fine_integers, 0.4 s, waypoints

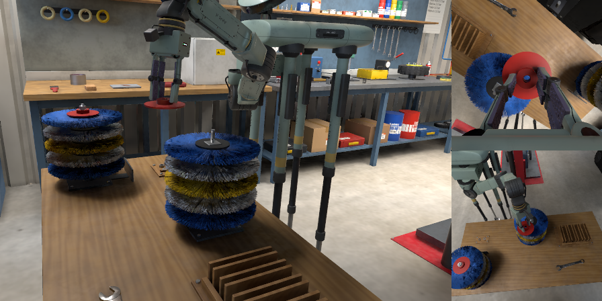R 627 480 361, 13 12 -98, 68 -74 0, 39. Base. Camera 773 1347 502, -32 -90 -31, -95 32 4
62680,48003,36147,-28545,-11120,-2578,3862,0,0,0

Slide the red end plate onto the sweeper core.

53562,50051,36144,-30173,-6725,-2689,2924,-18,21,0
